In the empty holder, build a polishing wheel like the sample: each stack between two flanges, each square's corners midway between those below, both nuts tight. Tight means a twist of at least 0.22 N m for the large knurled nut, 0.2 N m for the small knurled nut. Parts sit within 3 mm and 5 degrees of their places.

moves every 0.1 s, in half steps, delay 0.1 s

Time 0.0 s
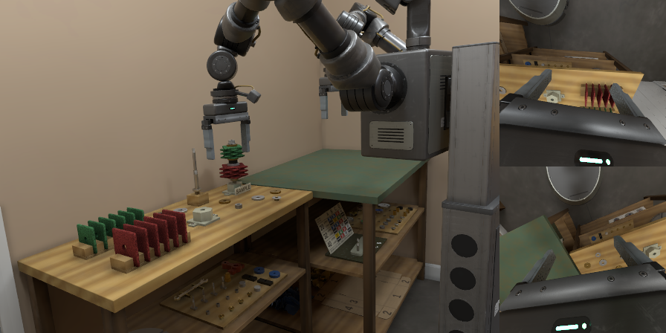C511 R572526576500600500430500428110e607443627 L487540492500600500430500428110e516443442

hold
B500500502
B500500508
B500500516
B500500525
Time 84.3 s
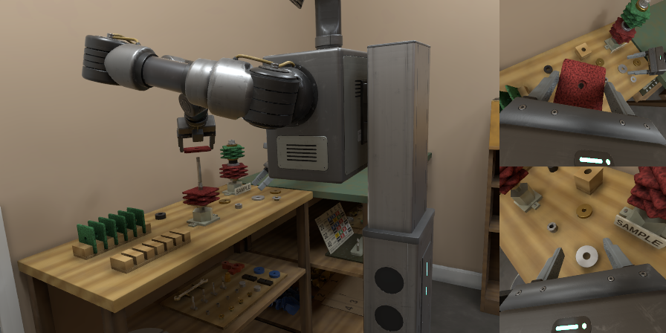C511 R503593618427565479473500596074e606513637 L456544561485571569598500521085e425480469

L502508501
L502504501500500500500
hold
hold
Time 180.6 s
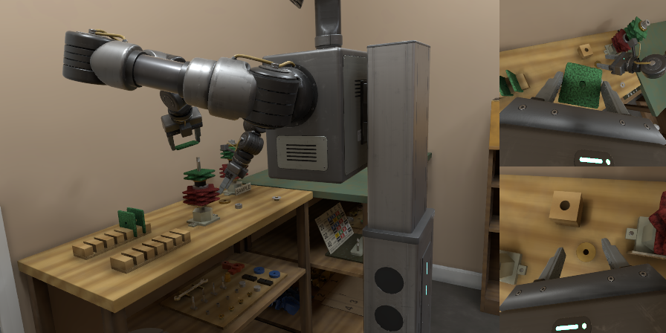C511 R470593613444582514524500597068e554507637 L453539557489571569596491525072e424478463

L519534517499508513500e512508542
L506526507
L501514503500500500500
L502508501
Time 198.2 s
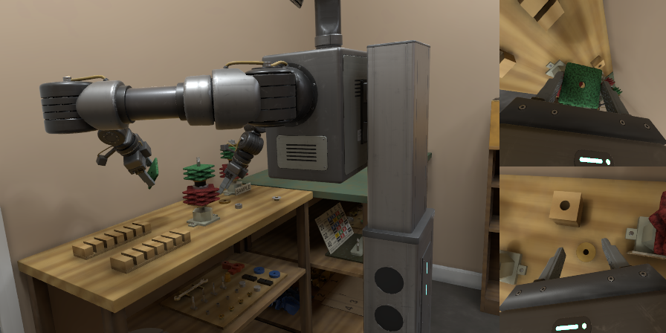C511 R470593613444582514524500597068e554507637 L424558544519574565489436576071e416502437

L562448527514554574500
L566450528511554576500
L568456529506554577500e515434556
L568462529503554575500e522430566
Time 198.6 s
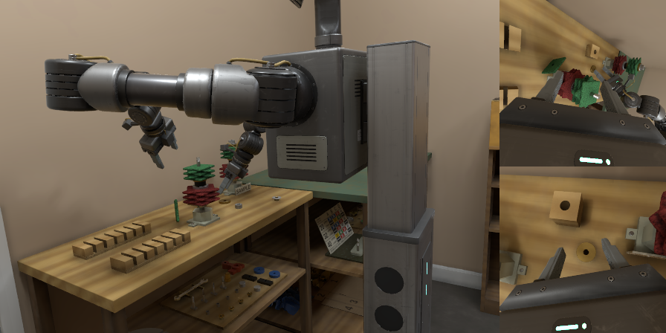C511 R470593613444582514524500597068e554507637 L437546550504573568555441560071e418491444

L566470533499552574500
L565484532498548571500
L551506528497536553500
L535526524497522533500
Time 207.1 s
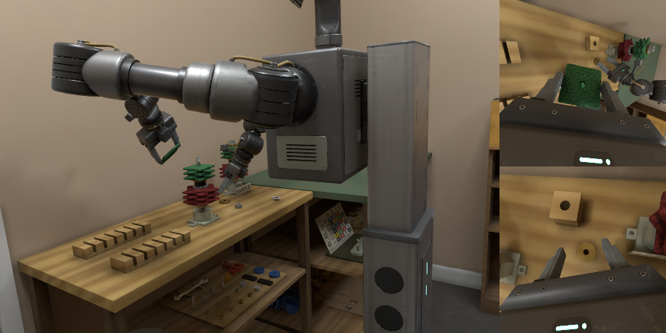C511 R470593613444582514524500597068e554507637 L437544552511576564570449550071e419485447

L565468515522530564500e513466530
L566486520519528567500e516472553
L561506524514524563500e519486573
L544524523510516543500e515504567
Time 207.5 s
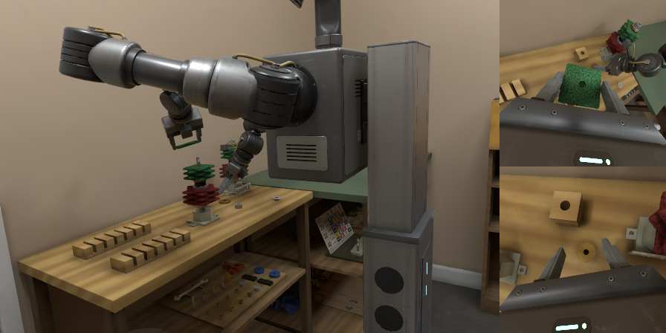C511 R470593613444582514524500597068e554507637 L452538556491566575596485525071e422478453

L525534522506508522500
L510532513501504509500
L502522505
L499512502500500500500
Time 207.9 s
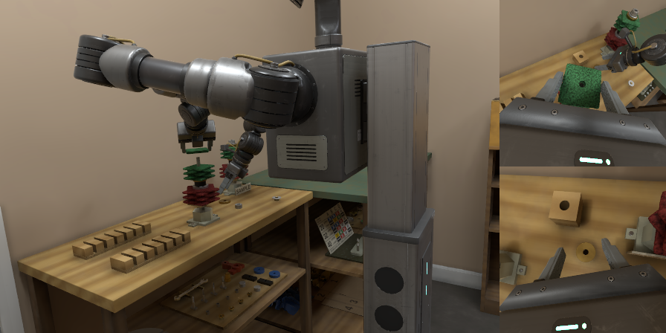C511 R470593613444582514524500597068e554507637 L457545560485562577598500519071e424480464

L499506502
L499504502
hold
L500500500
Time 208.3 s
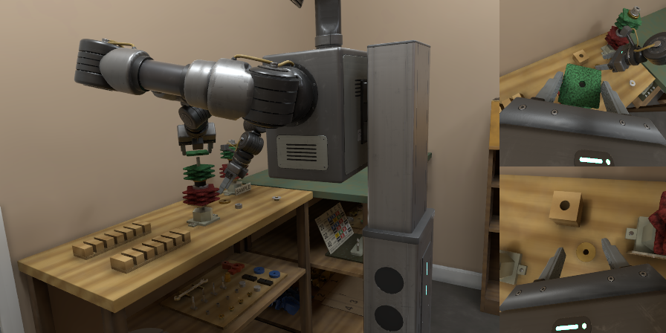C511 R470593613444582514524500597068e554507637 L456546560485562577598500519071e423482465

hold
L502500501
L502504505
L501510509
L499512506
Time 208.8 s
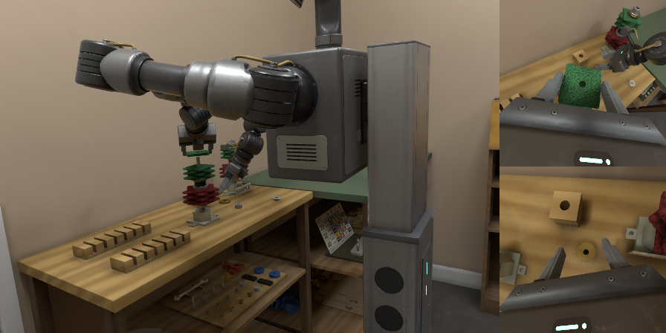C511 R470593613444582514524500597068e554507637 L457547561485562577598500519071e423483466

L499510502
L500510500
L501510498
L501514498
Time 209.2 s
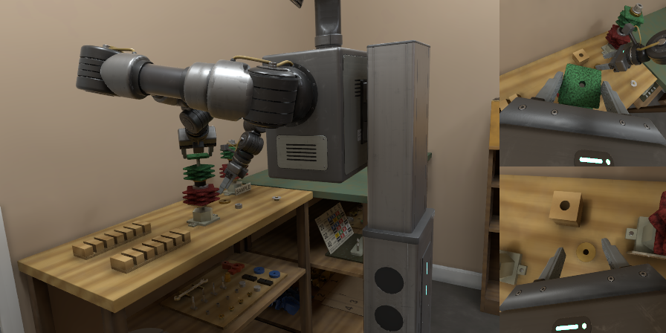C511 R470593613444582514524500597068e554507637 L457549562485562577598500519071e423485467

L500518500
L499520502
L500522500
L501518498
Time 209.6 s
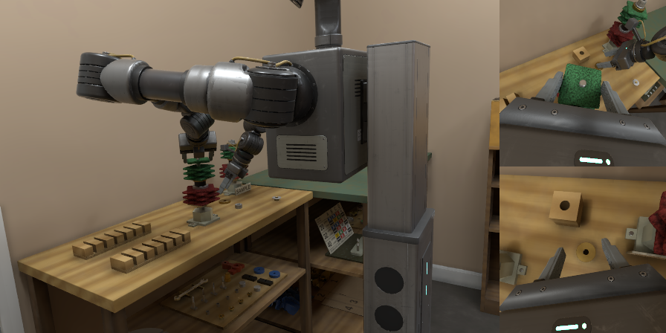C511 R470593613444582514524500597068e554507637 L457554562485562577598500519071e422490467

L500510500500500500539
L500506500
hold
hold
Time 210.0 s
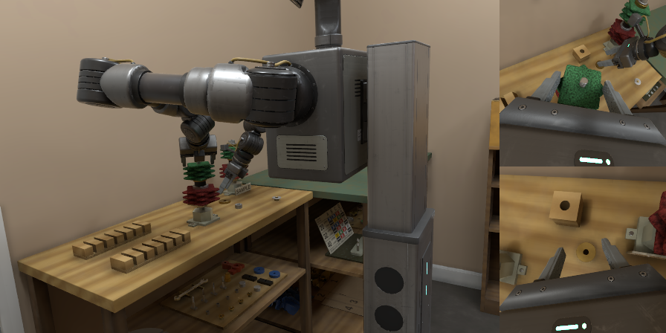C511 R470593613444582514524500597068e554507637 L457556562485562577598500519086e422492467

hold
hold
hold
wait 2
R500524500 L501488494
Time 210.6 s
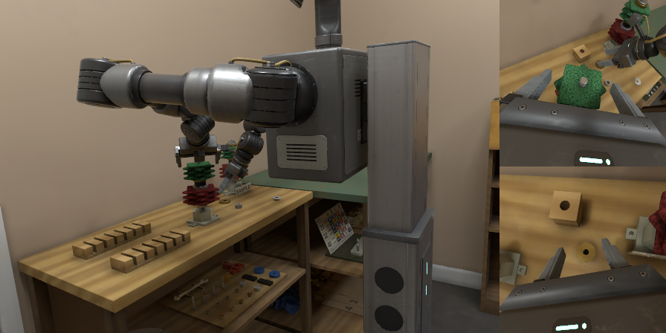C511 R470593613444582514524500597068e554507637 L457556562485562577598500519110e422492467

R500546500 L499472487
R500546500 L485460465
R499532502 L466458442e486464422
R499518497 L445482420e477494386
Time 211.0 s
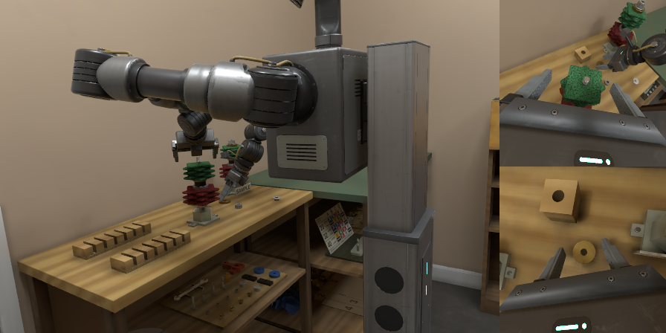C511 R470602614444582514524500597068e554513636 L453548555485562577598500519110e421485458

R499510497500500500472 L430512409e475536365
R499506497 L424534409e483560353
R498504499 L424542413e495562361
R500502500 L435542424
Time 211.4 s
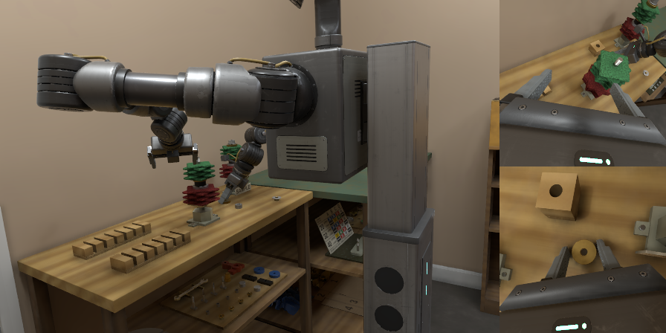C511 R469603613444582514524500597046e554514636 L440552537485562577598500519110e417492435

L447536436
L463524454
L477514473
L490506489
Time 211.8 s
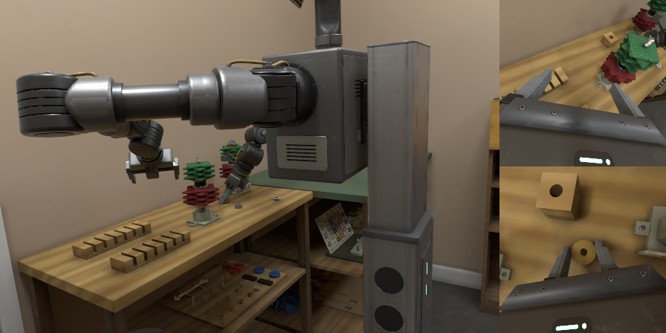C511 R469603613444582514524500597045e554514636 L429559524485562577598500519110e420502412

hold
hold
R502486501 L500500500
R501466498500498500500
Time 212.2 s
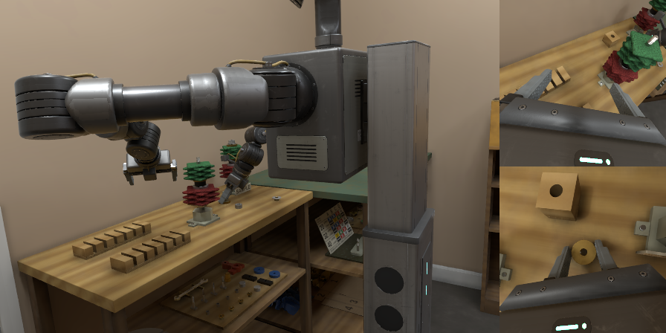C511 R470603613445582514524500597045e553514636 L429560524485562577598500519110e420502411

R494434489501488498500e498446506
R491406475501476494500
R490388458501464492500
R484386445501456494500
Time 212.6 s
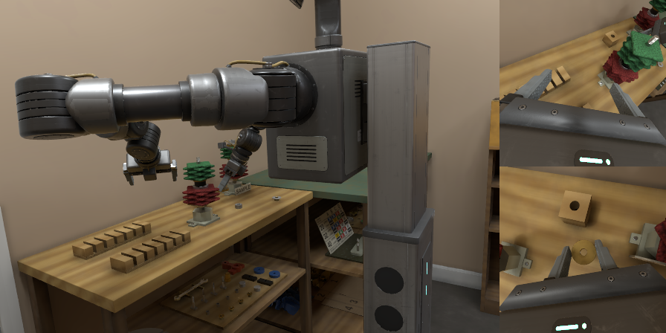C511 R468584608446584505508499600045e553500636 L429560524485562577598500519110e420503411

R480386435498452495500
R479392428498452495500
R476396418499452497500e469428476
R473400410498452499500
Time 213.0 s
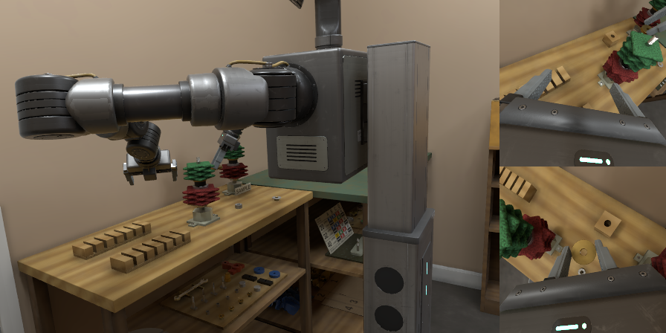C511 R464561593450585486473500596045e550485633 L429560524485562577598500519110e420502411

R471406405497452501500
R473414401497452503500
R471428396497452507500
R473448395496454509500
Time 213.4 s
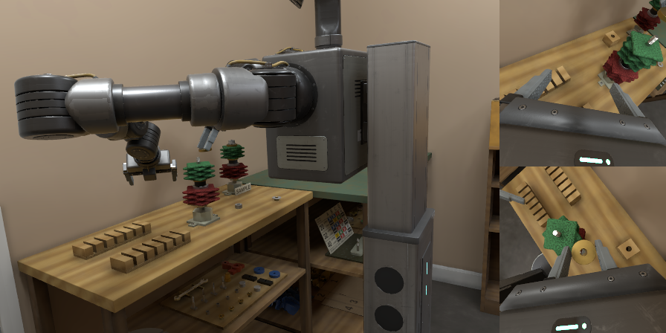C511 R458543571456584467440500580045e540475626 L429560524485562577598500519110e420502411

R482484420496468505500e460494476
R492518453497484503500e471508486
R498528480
R502522496
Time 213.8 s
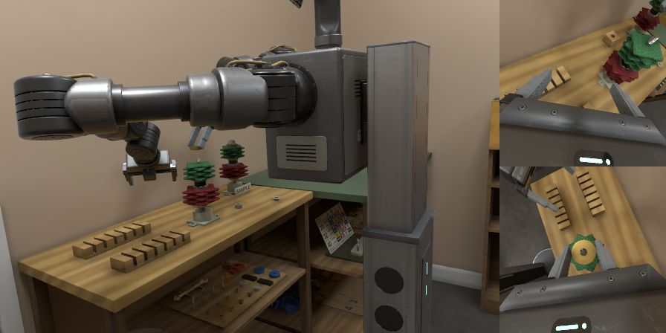C511 R455543559460582459429500570045e534475623 L428560524485562577598500519110e420502411

R502514501500500500500
R503508499
hold
hold
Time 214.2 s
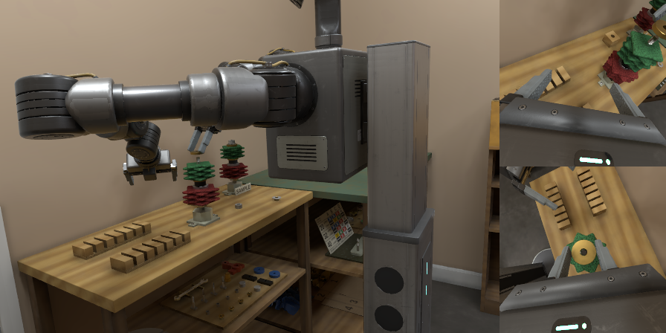C511 R455546559460582459428500570045e533477623 L429560524485562577598500519110e420502411

hold
hold
hold
R500506500
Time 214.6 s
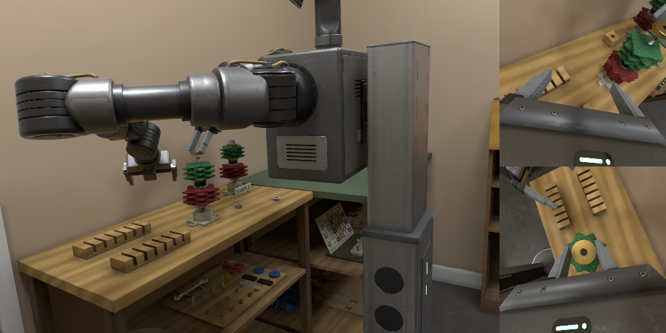C511 R455546559460582459429500570045e533477623 L429560524485562577598500519110e420502411

R501514498
R501514498
R502512501
R502512501
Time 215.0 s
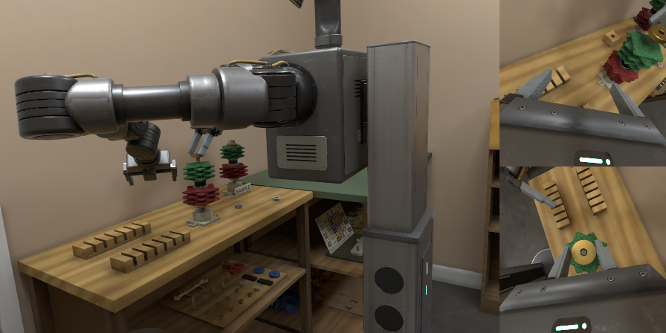C511 R455549559460582459429500570045e533479623 L429560524485562577598500519110e420502411

R501512498
R501516498
R500518500
R500516500
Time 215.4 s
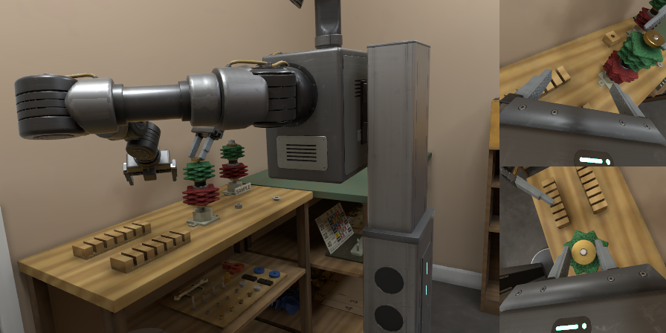C511 R455552558460582459428500570045e532481623 L429560524485562577598500519110e420502411

R500512500500500500523
R502506501
R502502501
hold
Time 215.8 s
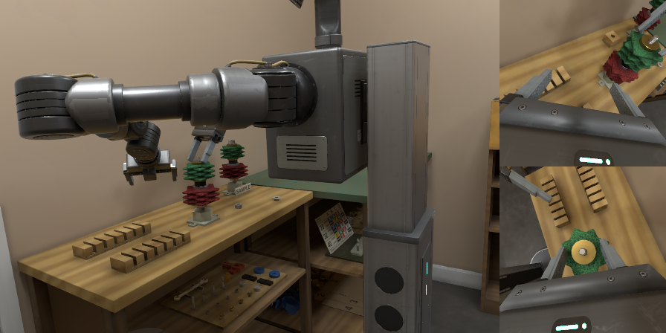C511 R456554559460582459428500570068e532483624 L429560524485562577598500519110e420502411

hold
R500500500
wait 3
R503486503
R513474510500500500489
R539470530500498500500
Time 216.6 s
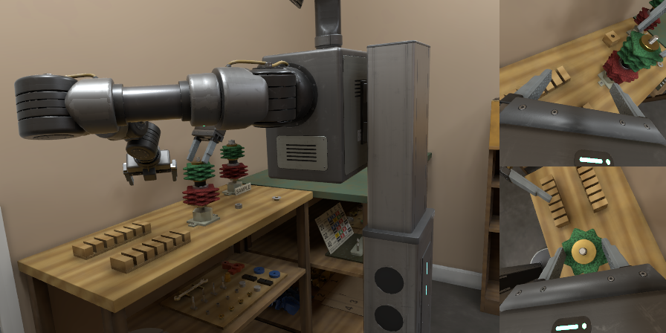C511 R456553559460582459428500570068e532482624 L429560524485562577598500519110e420502411

R567480551500494500500
R588498568500490500500
R598520575500488500500e608516547
R599536573500488500500e611524541
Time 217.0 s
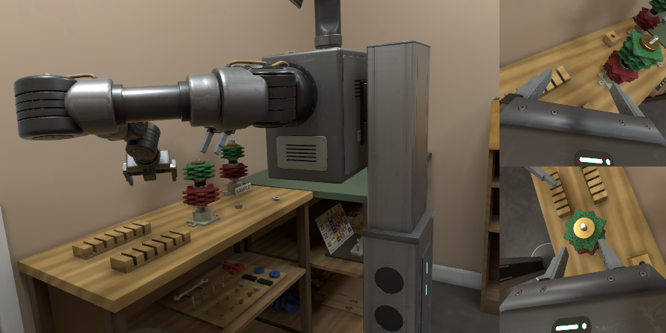C511 R471550571462582457425500566057e554482634 L429560524485562577598500519110e420502411

R596542570501488498500e606528532
R594548569501488498500e601534524
R593554568501488498500e599534519
R591560567500490500500
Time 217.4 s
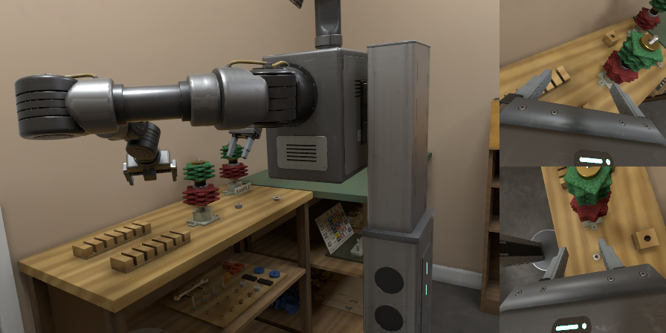C511 R489558585465582455420499560057e571487639 L429560524485562577598500519110e420503411

R589562567498490499500
R585568565499490497500
R579574558501488498500
R566578548500490500500
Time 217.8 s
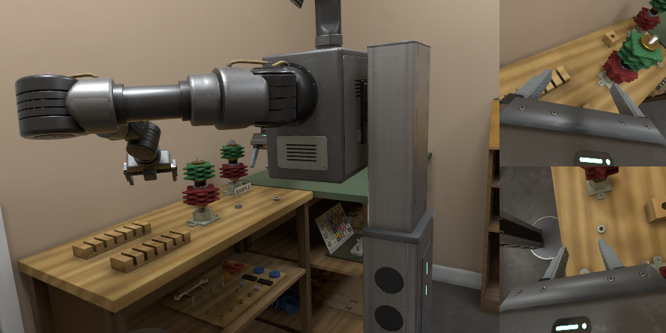C511 R509572599469582451416500554057e590496640 L429560524485562577598500519110e420502411

R553576538500492500500
R531560524e505516498
R513542510
R501526503
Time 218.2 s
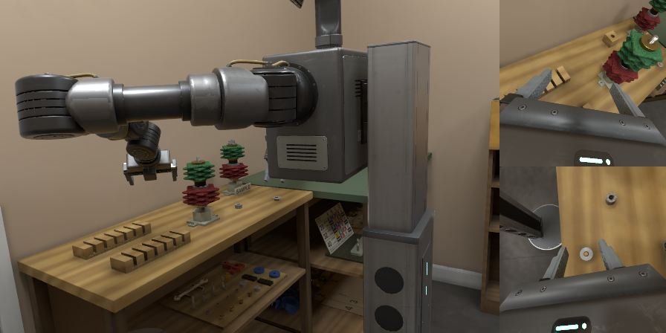C511 R520587608472582449413500549057e597502640 L429560524485562577598500519110e420502411

R498516499
hold
hold
hold
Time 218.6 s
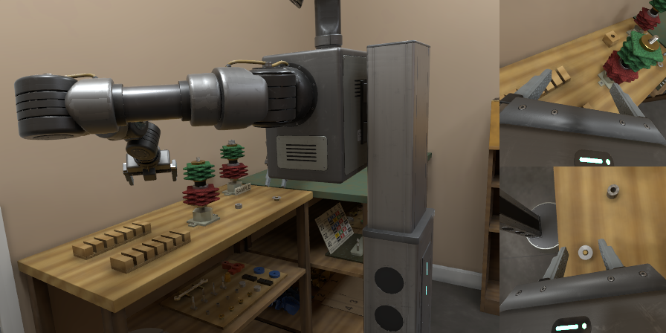C511 R521591608472582450413500549057e595503640 L429560524485562577598500519110e420502411

R501524498
R501546498
R501544498
R500532500
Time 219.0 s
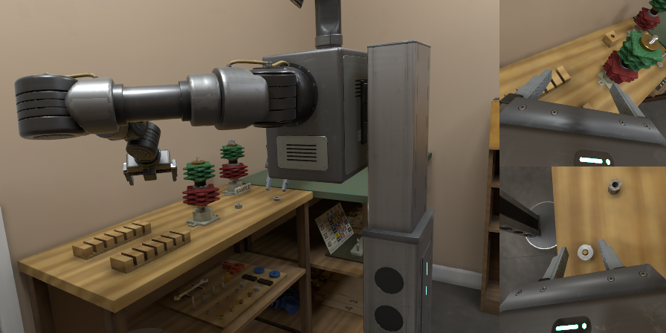C511 R521597608472582450413500549057e593506640 L429560524485562577598500519110e420502411

R500520500
R501512498502500501472
hold
R500502500500500500500
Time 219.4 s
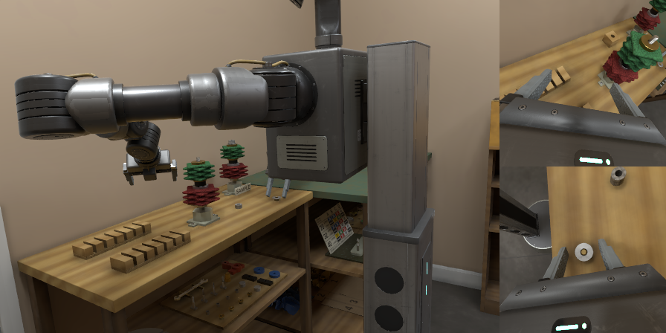C511 R521601608472582450413500549048e592507640 L429560524485562577598500519110e420502411

R500502500
hold
hold
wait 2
R500488500
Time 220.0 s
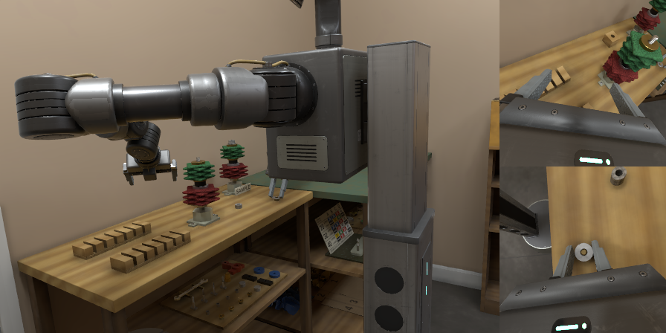C511 R521601608472582450413500549034e592507640 L429560524485562577598500519110e420502411

R497468497
R480440485
R462420473e487464505
R442412458e463458504
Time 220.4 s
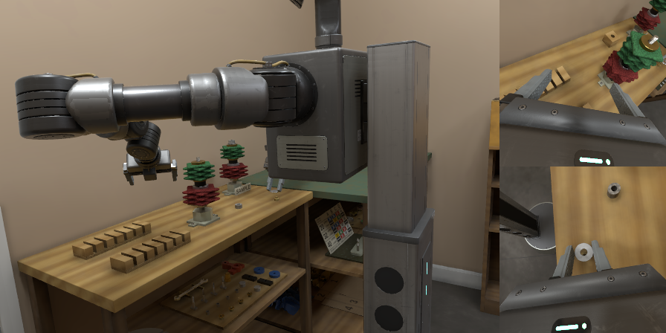C511 R518592606472582450413500549034e593505640 L429560524485562577598500519110e420502411

R429412448
R419416441
R417422440
R416424438
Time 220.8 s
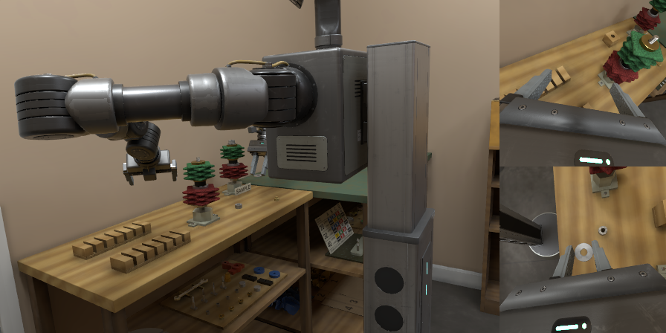C511 R502574594472582450413500549034e582496641 L429560524485562577598500519110e420502411

R415428435e412456486
R413432434e410456481
R410434435e407458473
R408436434e408460467
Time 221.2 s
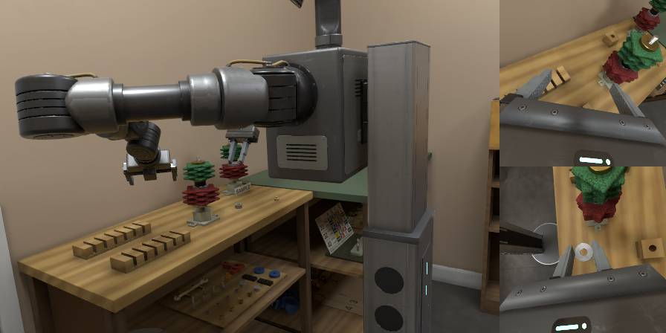C511 R484558580472582450413500549034e563487638 L429560524485562577598500519110e420502411

R409440433e408462460
R410444431e409466454
R413452434e415470450
R433472447
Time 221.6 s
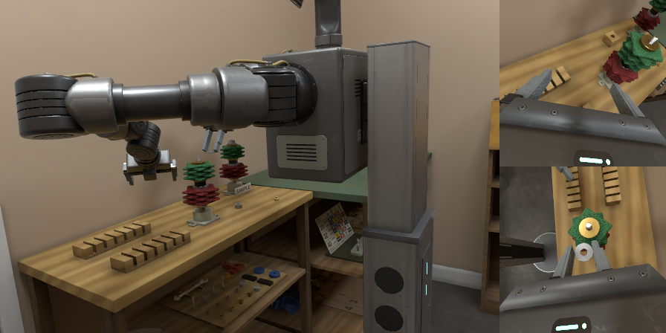C511 R462545564473582450413500549034e538477626 L429560524485562577598500519110e420502411

R455490463
R479508482499502502500
R497514497
R504514502
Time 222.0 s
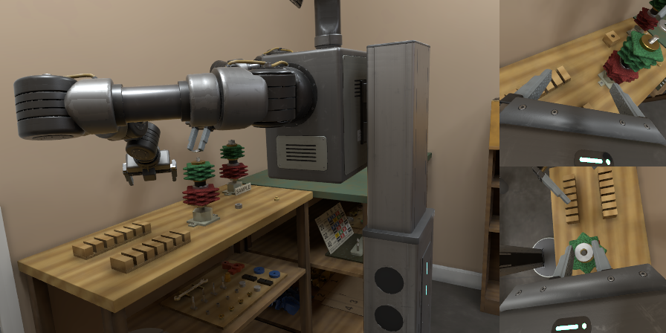C511 R455545558472582450413500549034e531478622 L429560524485562577598500519110e420502411

R502510501
hold
hold
hold
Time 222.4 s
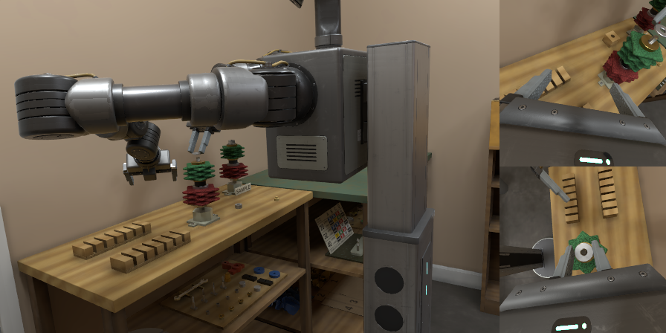C511 R456546558472582450413500549034e531478622 L429560524485562577598500519110e420502411

hold
hold
hold
R501506498
R503514497
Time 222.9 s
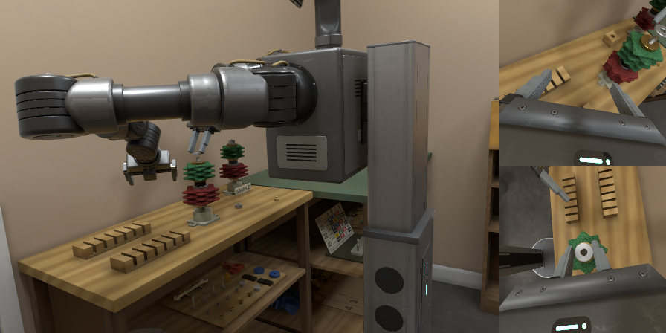C511 R456546558472582450413500549034e531478622 L429560524485562577598500519110e420502411

R503514497
R502512501
R500512500
R500512500
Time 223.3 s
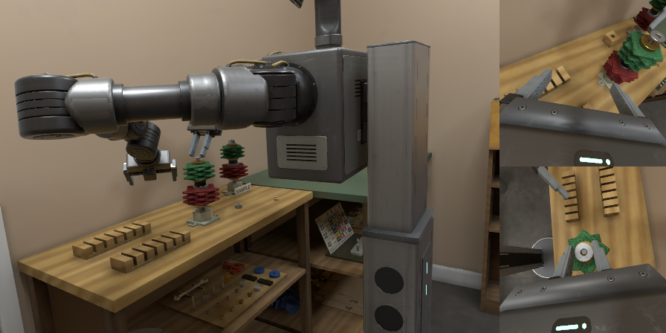C511 R456550558472582450413500549034e531481622 L429560524485562577598500519110e420502411

R500512500
R500510500500500500523
R500508500
R500504500
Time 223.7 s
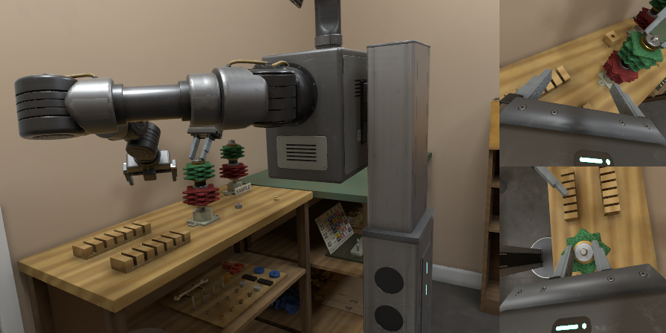C511 R456552558472582450413500549034e531482623 L429560524485562577598500519110e420502411

hold
hold
hold
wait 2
R503484503
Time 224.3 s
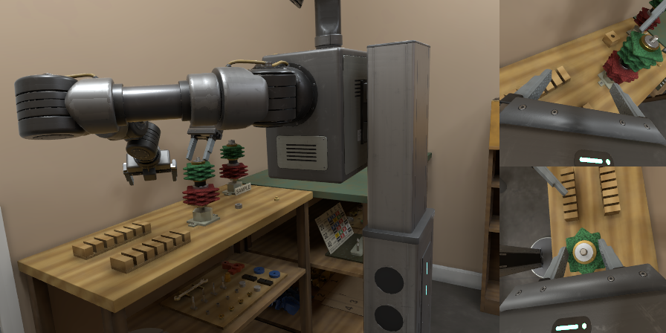C511 R456552558472582450413500549057e530482623 L429560524485562577598500519110e420502411

R510472511500500500492
R533468536
R554480562
R568512579
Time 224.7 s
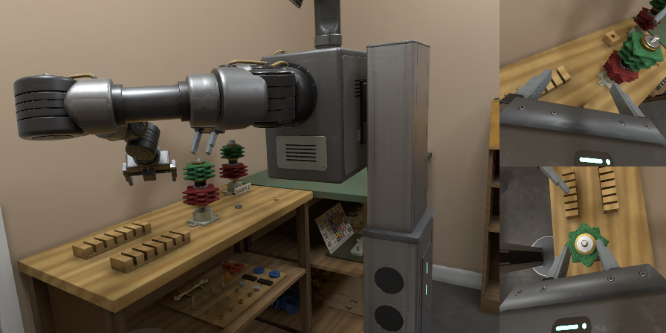C511 R462547565471582450413500549049e539479627 L428560524485562577598500519110e420502411

R575548584e585526545
R570576576e575540539
R562592568e563548531
R552604557
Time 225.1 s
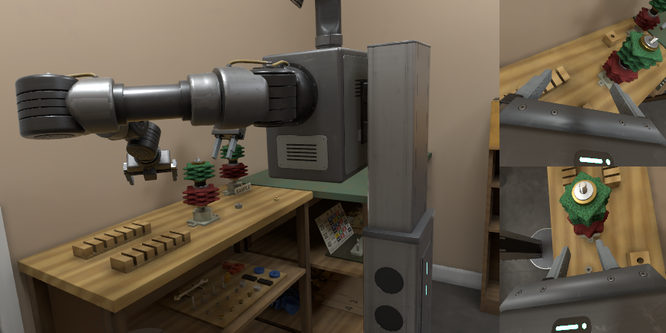C511 R475559580471582450413500549049e552485634 L429560524485562577598500519110e420502411

R543610547
R531612533
R521604522
R509576510
